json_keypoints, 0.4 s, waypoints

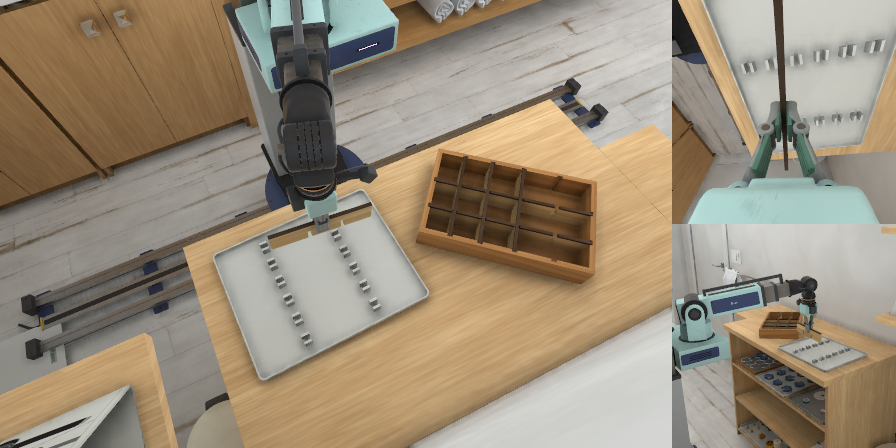R 562 -173 128, 0 -1 -100, 100 -8 0, 5. Base. Camera 932 -279 831, -44 16 -88, 41 91 -4
{"arm": {"points": [562.0, -171.9, 247.7, 549.8, -171.7, 127.7, 574.5, -173.7, 127.7]}, "base": [0.0, 0.0, 0.000]}

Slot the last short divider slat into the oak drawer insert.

{"arm": {"points": [604.2, -59.4, 252.0, 594.9, -55.9, 132.0, 611.2, -67.5, 132.1]}}
